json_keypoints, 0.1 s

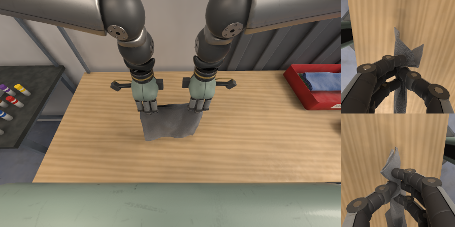R 418 -91 1099, 0 0 -100, -100 -1 0, 3, tips 0 -11 145, 23 -1 145, 0 10 147, -23 -2 146. L 412 75 1098, 0 0 -100, 100 0 0, 2, tips 0 10 145, 23 3 144, 0 -9 148, -23 -2 145. Base. Head 0 57. Camera 124 0 1508, 54 0 -84, 0 -100 0
{"right": {"points": [418.0, -91.9, 1219.2, 429.4, -91.2, 1099.2, 406.6, -91.5, 1099.2], "thumb": [0.0, -10.7, 145.0], "index": [23.0, -0.5, 144.7], "middle": [0.0, 9.7, 147.0], "ring": [-23.0, -2.2, 146.0]}, "left": {"points": [412.5, 75.0, 1217.8, 423.2, 74.9, 1097.8, 401.1, 74.8, 1097.8], "thumb": [0.0, 10.4, 144.8], "index": [23.0, 2.9, 144.5], "middle": [0.0, -9.5, 147.6], "ring": [-23.0, -1.8, 145.2]}, "base": [0.0, 0.0, 0.000], "head": [0.000, 1.000]}

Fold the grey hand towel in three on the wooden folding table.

{"right": {"points": [412.4, -92.0, 1205.7, 422.5, -91.3, 1085.7, 402.5, -91.5, 1085.7], "thumb": [0.0, -0.5, 140.4], "index": [23.0, -1.3, 144.3], "middle": [0.0, 3.0, 144.7], "ring": [-23.0, -5.9, 144.2]}, "left": {"points": [408.0, 74.9, 1204.7, 417.0, 74.8, 1084.6, 397.0, 74.7, 1084.8], "thumb": [0.0, -0.2, 140.0], "index": [23.0, 3.3, 144.5], "middle": [0.0, -0.6, 144.4], "ring": [-23.0, 0.6, 144.1]}, "base": [0.1, 0.0, 0.000]}
